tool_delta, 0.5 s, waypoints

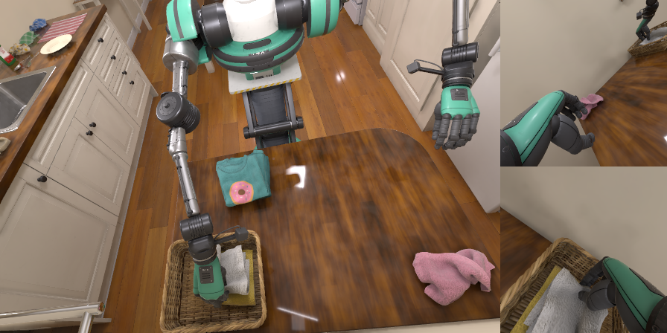R -216 708 88, 0 100 -1, 3 -1 -100, 4, tips 10 40 123, 17 57 125, 4 60 126, -13 54 123, -28 53 109. L 393 605 422, -12 90 -41, 25 43 87, 39, tips 15 -20 124, 21 -74 125, 4 -74 126, -13 -74 122, -28 -76 110. Base. Camera 1556, -17 82 55, 98 20 0

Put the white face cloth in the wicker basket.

R499503500494500500510t506490501i505506500m500502499r501509499l500511500 L500500500500500500501t500500500i500502500m500501500r500500500l500500500 B499500500
